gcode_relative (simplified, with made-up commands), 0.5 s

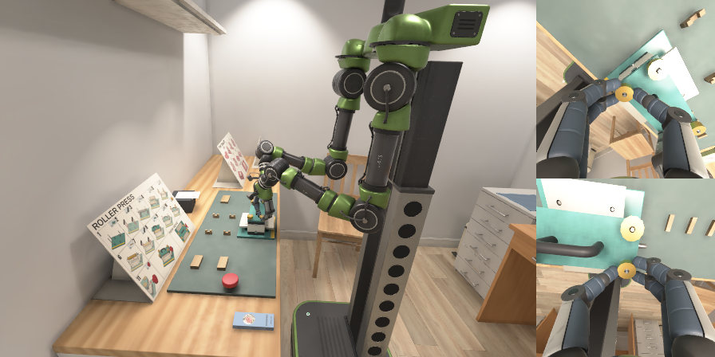R 417 -123 967, 0 0 -100, 19 -98 0, 17, tips 0 -18 146, 12 18 147, -12 16 147. L 422 15 966, 0 0 -100, 71 -71 0, 15, tips 0 17 145, 12 -15 146, -12 -15 146. Base. Camera 377 961 1510, 3 -93 -37, -100 -4 3

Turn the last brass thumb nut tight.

T1 G91 G1 X0.8 Y0.0 Z0.2 A0.0 B0.1 C-21.3 S0.0
T1 M100 (thumb) 0.0 14.8 -7.8
T1 M100 (index) 0.0 -13.7 -5.5
T1 M100 (middle) 0.0 -11.1 -4.8
T2 G91 G1 X-0.5 Y-0.8 Z0.4 A0.1 B0.2 C-29.4 S0.2
T2 M100 (thumb) 0.0 -6.5 -2.8
T2 M100 (index) 0.0 5.8 -2.4
T2 M100 (middle) 0.0 5.6 -2.0
